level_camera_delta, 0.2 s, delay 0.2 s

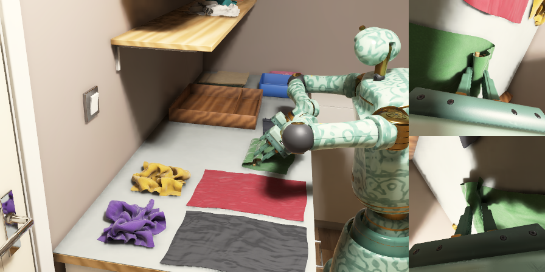R 267 709 1632, -73 68 5, 66 72 -19, 20. L 229 710 1489, -68 71 19, -68 -71 19, 20. Base. Camera 740, 1 39 92, 100 -3 0

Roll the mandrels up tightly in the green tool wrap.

R501500502499501498493 L503505497498500497493 B500500500
